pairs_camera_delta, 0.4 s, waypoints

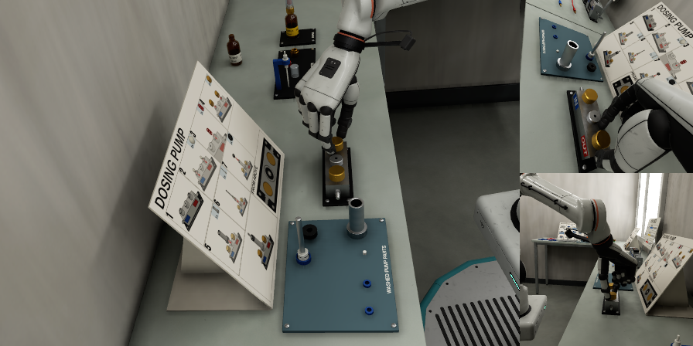R 163 -72 1161, 13 74 66, -70 54 -47, 19, tips 13 37 177, 31 92 179, 9 63 99, -14 58 89, -30 58 80. Camera 793, -14 -75 -65

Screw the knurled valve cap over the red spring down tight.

position x=+0 y=+0 z=+0 grip=-19 thumb thumb_x=-5 thumb_y=+20 thumb_z=-1 index index_x=+7 index_y=-19 index_z=-3 middle middle_x=+0 middle_y=+0 middle_z=+0 ring ring_x=+0 ring_y=+0 ring_z=+0 little little_x=+0 little_y=+0 little_z=+0
